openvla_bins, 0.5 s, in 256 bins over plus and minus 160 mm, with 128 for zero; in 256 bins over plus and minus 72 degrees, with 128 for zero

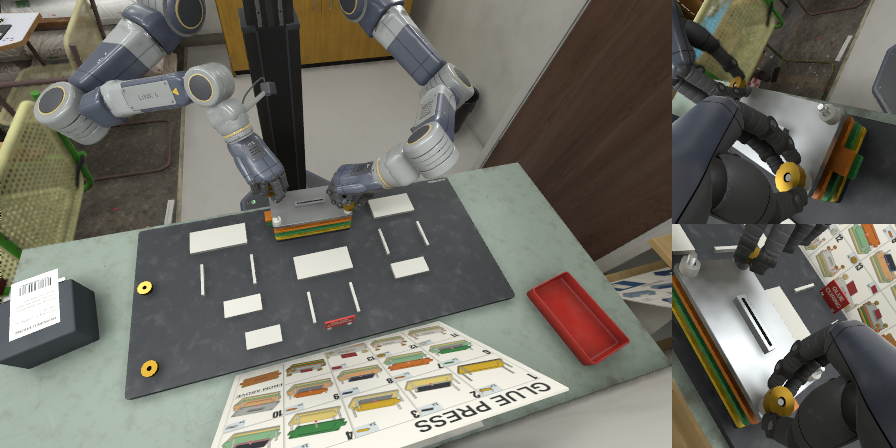R -142 -76 688, -4 53 84, 70 62 -36, 18, tips 15 29 124, 23 61 125, 6 63 125, -10 43 56, -22 42 50. L 29 -46 678, -11 59 80, 92 36 -14, 17, tips 16 -29 124, 24 -61 125, 6 -62 126, -10 -43 56, -22 -42 51. Base. Camera 654, 5 -53 -84

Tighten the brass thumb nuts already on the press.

128 128 128 128 128 128 9 128 128 128 128 128 128 128 128 128 128 128 128 128 128 128 128 128 128 128 128 128 7 128 128 128 128 128 128 128 128 128 128 128 128 128 128 128 128 128 128
